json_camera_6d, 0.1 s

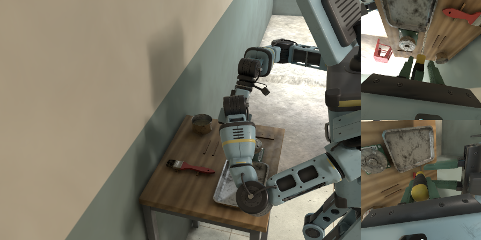R 219 2 1407, -21 97 9, -26 4 -97, 29. L 209 33 1382, 14 38 91, -94 -23 24, 38. Base. Camera 1053, -7 -82 -57
{"right": {"position": [0.219, 0.002, 1.407], "rotation": [0.943, 0.231, -0.241, -0.256, 0.037, -0.966], "gripper": 0.029}, "left": {"position": [0.209, 0.033, 1.382], "rotation": [-0.304, 0.897, -0.322, -0.942, -0.231, 0.245], "gripper": 0.038}, "base": [0.000, 0.000, 0.000]}

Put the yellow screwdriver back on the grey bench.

{"right": {"position": [0.220, 0.001, 1.406], "rotation": [0.943, 0.231, -0.241, -0.256, 0.036, -0.966], "gripper": 0.001}, "left": {"position": [0.211, 0.039, 1.397], "rotation": [-0.303, 0.897, -0.321, -0.942, -0.232, 0.243], "gripper": 0.037}, "base": [0.000, 0.000, 0.000]}
